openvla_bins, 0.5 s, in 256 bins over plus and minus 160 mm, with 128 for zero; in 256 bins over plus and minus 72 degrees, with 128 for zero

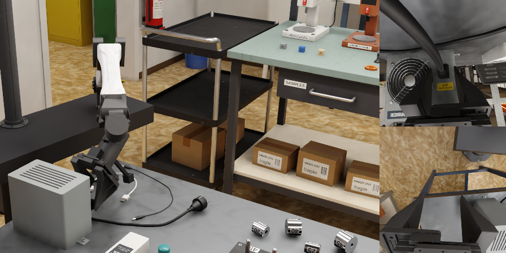R -618 102 1254, -5 91 42, 65 -29 70, 75. L -249 191 1401, -43 81 -41, 86 22 -46, 46. Camera 793, 4 -92 -40

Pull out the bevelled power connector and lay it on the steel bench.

128 128 128 128 128 128 255 128 132 124 127 127 127 119
